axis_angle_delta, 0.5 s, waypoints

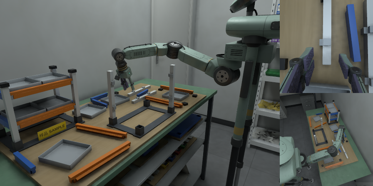R 792 168 77, 1 -39 -92, -100 -1 0, 48. Base. Camera -46 1160 461, 57 -76 -31, -80 -60 -1

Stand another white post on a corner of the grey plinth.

position: -0.2 -0.3 -3.7; rotation: 0.01 -0.04 -1.00 0.5; gripper: 3.3
base: 0.0 0.0 0.0
